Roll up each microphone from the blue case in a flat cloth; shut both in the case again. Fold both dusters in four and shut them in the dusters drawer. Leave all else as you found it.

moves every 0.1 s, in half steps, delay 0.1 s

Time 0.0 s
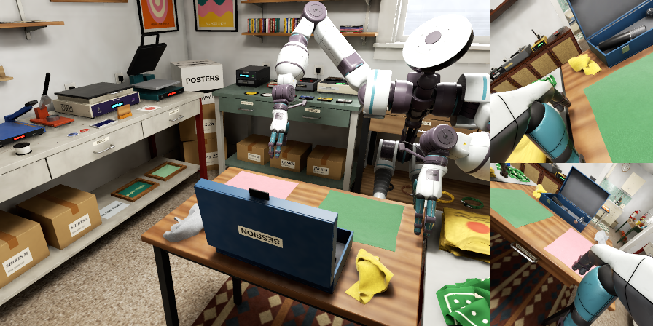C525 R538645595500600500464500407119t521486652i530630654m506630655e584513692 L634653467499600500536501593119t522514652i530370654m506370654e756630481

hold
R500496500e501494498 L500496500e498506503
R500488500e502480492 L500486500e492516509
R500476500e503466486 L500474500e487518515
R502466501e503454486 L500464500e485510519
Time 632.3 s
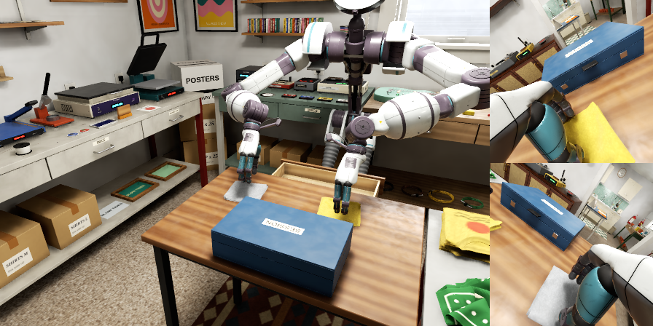C525 R503649536499600496465496406062t521517653i530599654m506600655e486605676 L579652490499600501536499593062t521483653i530401654m505401655e701568534

R479520477 L500508504
R493510490 L501504502
hold
hold
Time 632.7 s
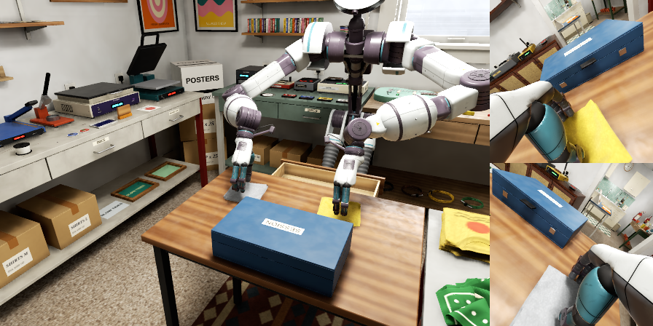C525 R498654531500600499466499406062t521517653i530599654m506600655e488606670 L579654491499600500535500594062t521483653i530401654m505401655e700570534

R500500500500500500500
hold
hold
R501502502t500504500i500497500m500496500 L500502500t500495500i500503500m500504500
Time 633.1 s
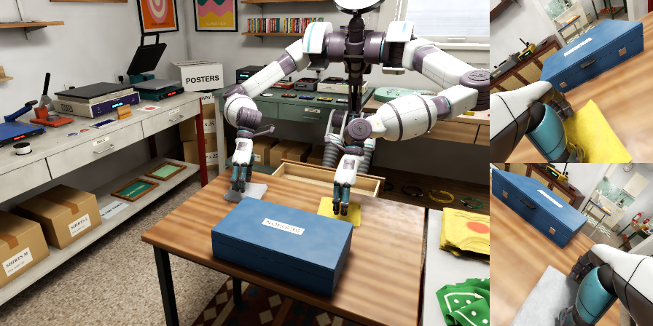C525 R498654531500600499466499406062t521517653i530599654m506600655e488606670 L579654491499600500535500594062t521483653i530401654m505401655e700570534

R501504502t500505500i500495500m500495500 L501504502i500501500m500501500
R501508502t500501500i500499500m500499500 L501508502t501489499i500506500m500503499
R500512500t501508499i500495499m500498499 L501510502497500499500t500498500i500502500m500502500
R501516502t500501500i500499500m500498500 L501514502t500496500i500503500m500503500
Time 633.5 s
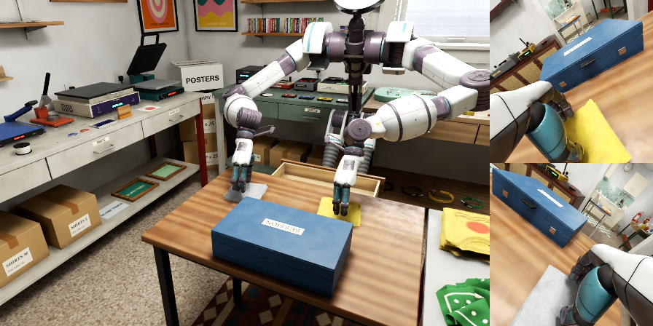C525 R498655531500600499466499406055t521520653i530596654m506596655e488606670 L579654491499600500535500594053t521477653i530404654m505403654e700570534

R501518502t500503500i500498500m500498500 L499516503t500503500i500500501m500501500
R501516502t500498501i500500501 L501516502i500500501
R500514500 L501512502t500503500i501500500
R498510501 L501510502i500500499
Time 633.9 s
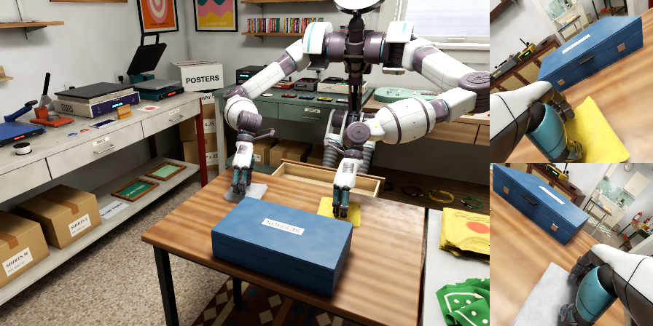C525 R499658531500600499466499406050t522523653i529594654m506594654e489607671 L579657491500600499535501594051t522477653i530406655m505406654e700572534

Le495496498
R500502500
Re496494500 L500500500
R501502502
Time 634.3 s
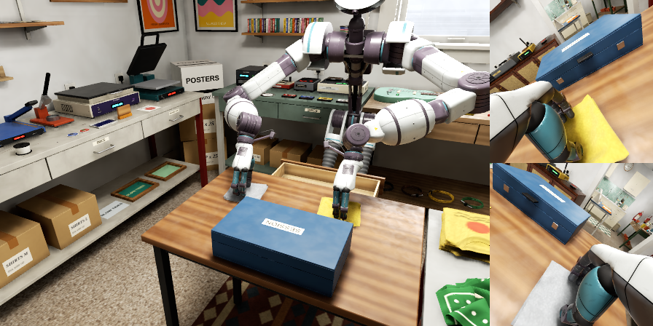C525 R498659531500600499466499406052t521522654i529594655m506594654e489608671 L579658491500600499535501594052t521478653i530406654m505406654e699572534

hold
hold
hold
hold
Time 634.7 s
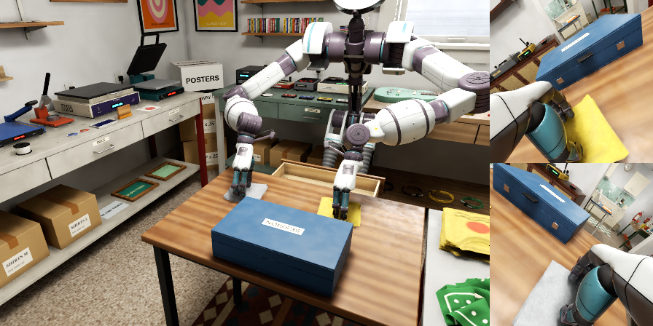C525 R499660532500600499466499406052t522522654i529594655m506594654e488607671 L579659491500600499535501594052t521478653i530406654m505406654e700572534

hold
R499502498 L500502500
R500504500 L500504500
R500504500
R500504500 L500504500
R500504500 L500504500
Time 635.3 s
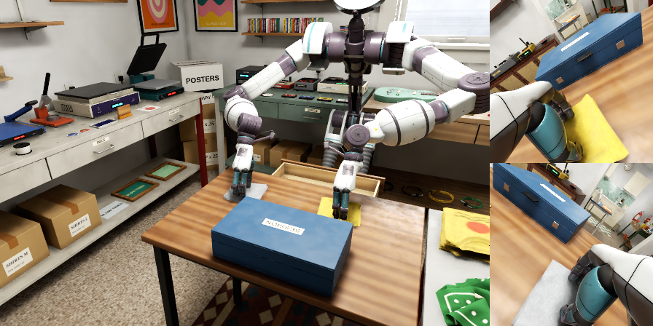C525 R499660532500600499466499406052t522522654i529594655m506594654e489607671 L579659491500600499535501594052t521478653i530406654m505406654e699572534

hold
R502504499 L500504500
hold
hold
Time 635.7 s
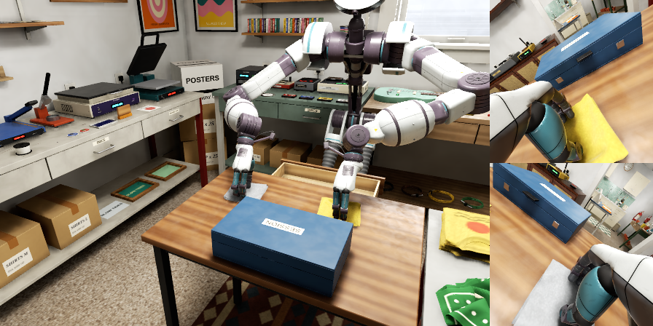C525 R499661532500600499466499406052t521522654i529594655m506594654e489608671 L579660491500600499535501594052t521478653i530406654m505406654e699572534

hold
L501504502i500500501
R503502501 L502504504
R509502504t500499499i501500499 L504504507m501500501
R515504508502502499500 L505504513
R521504510 L507504519
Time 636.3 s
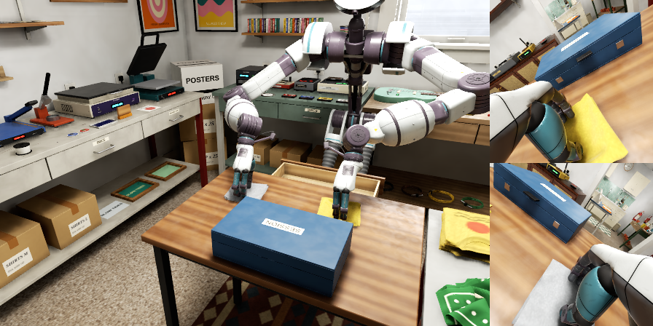C525 R499661532500600499466499406051t521522653i530594655m506594654e489608671 L579660492500600498535502594052t521478653i530405655m506405654e700573534

R526502511500502500500i500501500 L508504520502502499500m500501500
R528502515500502500500 L509504522i500502499
R528504515500504500500 L510504524502504499500m499501499
R527504513t500500501 L510504524
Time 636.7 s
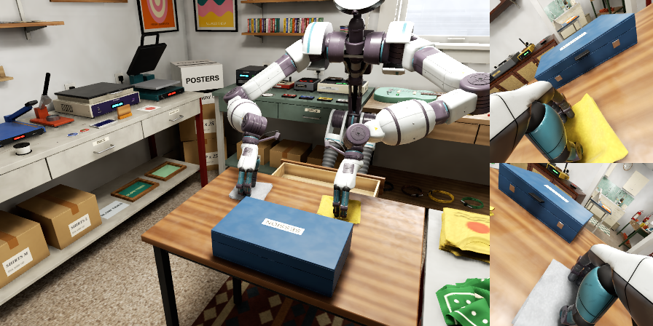C525 R504661534500600499465499406052t521521653i530594654m506594654e489609673 L581660496500600498536502593052t521478653i530405655m506406655e702573535

R527502513 L509504522t500501501
R529504512502502499500 L509504522500502500500
R527504513502504499500 L508504525
R530504514 L510504524502504499500i501500500
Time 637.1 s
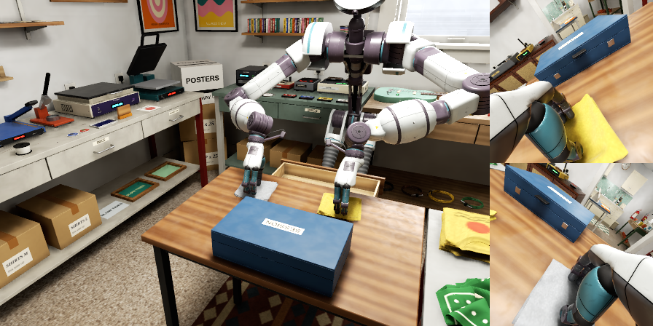C525 R509661537500600499463499407052t521522653i530595654m506594654e490611674 L583660500500600498537502593051t521478654i530406654m505406654e705573535

R528504515500502500500 L509504522
R530504514500502500500 L509504522t500503500
R527504513500504500500m500501501 L507502523500502500500i500500501
R529504512t501498500 L508504525500504500500m501499501
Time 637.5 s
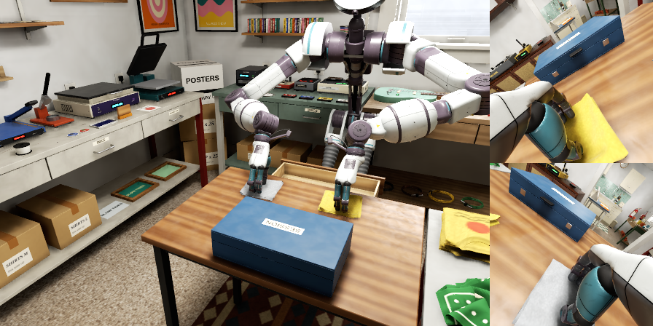C525 R515661540500600499461499408052t521522653i530595654m506594654e491612675 L584660505500600499539501592051t521478654i531406654m505406654e707574536

R528504515502502499500 L509504522
R528504515502502499500i500499500 L510504524i499501500
R528504515502504499500m500499500 L510504524502502499500
R529504512 L510504524t500501499m499500499
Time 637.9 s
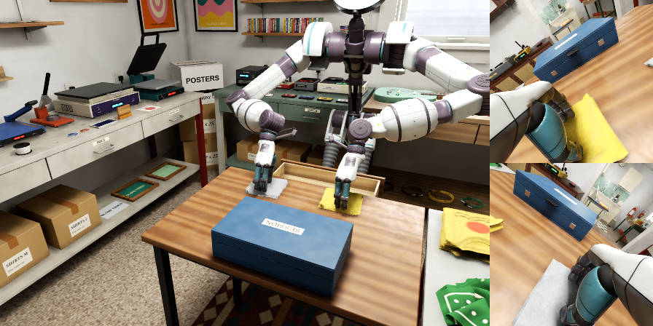C525 R520661543500600499460499409053t521521653i530595654m506595655e492614676 L586660509500600499540501591053t521479654i530405655m506405655e709574536

R529504512500502500500 L509504522500504500500i500501499
R529504512500502500500 L509504522
R528504515m501500500 L507502523
R528504515502504499500 L507502523502502499500
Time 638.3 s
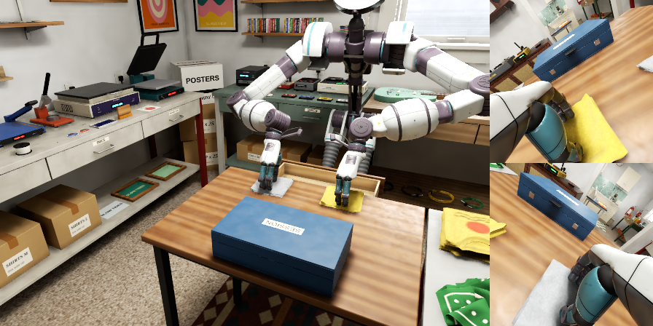C525 R526661545500600499458499409053t521521653i530594654m506594655e493616677 L588660514500600498542502591053t521479653i530406654m505405654e712575537

R528504515t501500500 L509502522502504499500t500496500i500503500m500501500
R530504514 L509502522t501492500i500505500m501502500
R530504514502502499500 L509504522t501490499i500507499m501503499
R527504513m500499500 L507504523500502500500t500494500m500503500
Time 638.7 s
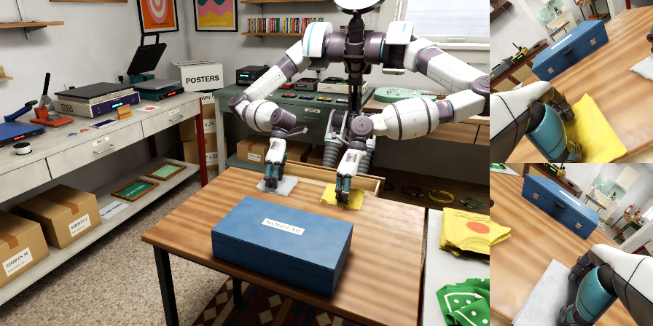C525 R531661548500600499456499410052t522522653i530594654m506595655e494618677 L590660518500600499544501590048t521475653i530408654m506406654e714576538

R524504512500502500500 L508502520t500498500i500503500
R518504509500502500500m499499500 L506502515502502499500t500501501i500501501m500502501
R513504507 L504504512
R506504503t499500500 Lm500502500
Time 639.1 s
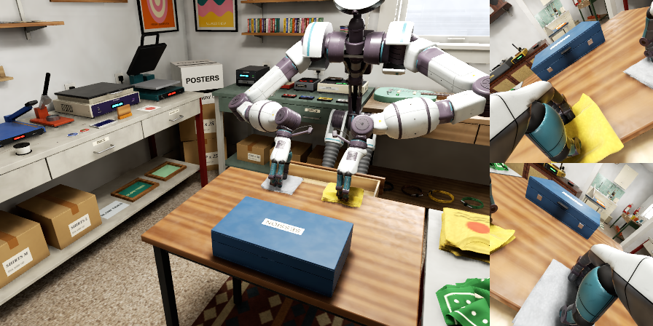C525 R536661550500600499455499411052t522522653i530594654m506594655e495620678 L591660522500600499545501589038t522469652i530412654m506409654e716576539

Li500501500m500502500
Lm500502500
Lt500501500
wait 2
Rm501500500 L501504502t500503500i500499500m500499500
L502504504t500507500i500495500m500495500
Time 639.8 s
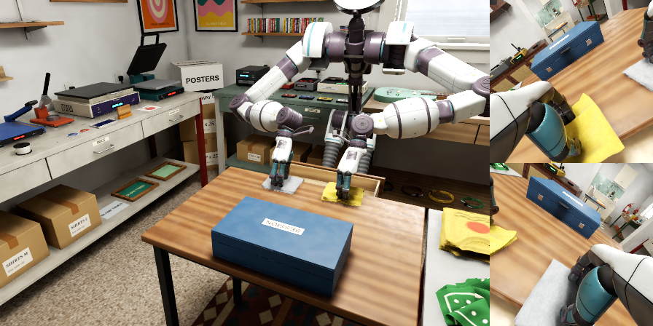C525 R537661551500600499454499411052t521522653i530594654m505594655e496620678 L591660523500600499545501589038t522470653i530412655m506412654e716576539

Lt500509500i500493500m500493500
L504504503t500508500i500493500m500494500
Rm500501500 Lt500506500i501494500m500495500
Rt500499501 L503504501
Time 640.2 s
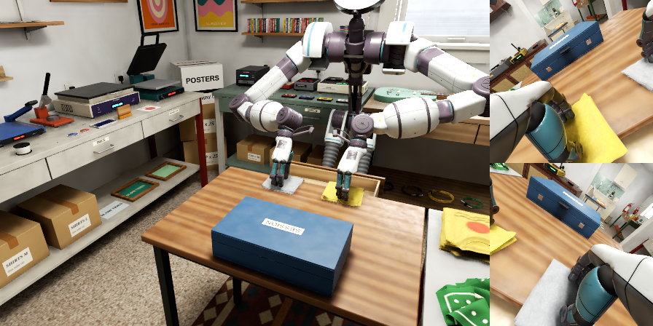C525 R537661551500600499454499411051t521522653i530594654m506594654e496620678 L592660524500600499545501589052t521478653i529407654m506406654e716576539

Lt500503501
Rt500499500m499500500 Li500497501
Lm500499501
L499502498
Rt500498500 Lt500501500i500498500m500500501
